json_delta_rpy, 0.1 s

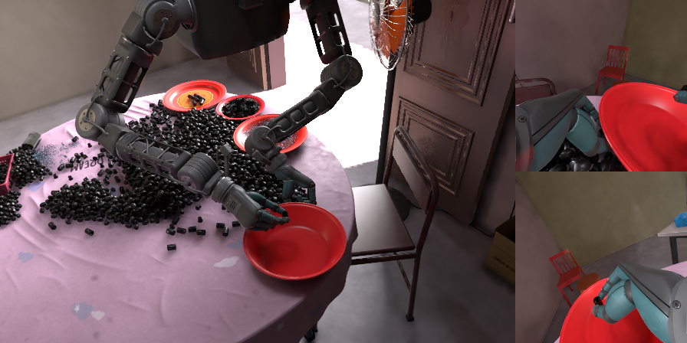R 550 -218 113, 28 80 -53, 94 -34 0, 3, tips 15 34 124, 16 60 125, 7 45 65, -10 42 58. L 490 -126 15, 48 -34 -80, -59 -81 -1, 14, tips 15 -26 124, 15 -67 126, 6 -43 74, -10 -40 66. Base. Camera 1154 -585 807, -70 36 -62, 52 85 -9

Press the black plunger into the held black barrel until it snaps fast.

{"right": {"grip": 0.00}}
